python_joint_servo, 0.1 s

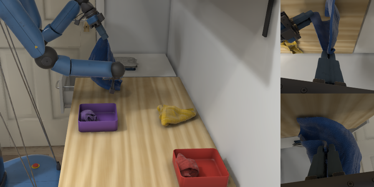R joints -10 22 60 60 -84 -97, 523 58 882, -13 86 -50, -99 -15 0, 10. L joints -10 8 132 2 -109 -5, 505 135 1073, 50 -12 -86, 27 96 3, 3. Torso joints 736. Base. Camera 453 -1630 1590, 13 89 -43, 99 -12 3
right.servo_j([-0.174, 0.382, 1.044, 1.054, -1.475, -1.687])
right.gripper.move(0.010)
left.servo_j([-0.173, 0.134, 2.309, 0.032, -1.901, -0.093])
left.gripper.move(0.003)
torso.move(0.736)
base.move(0.000, 0.000, 0.000)

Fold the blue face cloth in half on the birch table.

right.servo_j([-0.175, 0.381, 1.046, 1.054, -1.475, -1.686])
right.gripper.move(0.006)
left.servo_j([-0.174, 0.134, 2.310, 0.030, -1.901, -0.091])
left.gripper.move(0.000)
base.move(0.000, 0.000, 0.001)
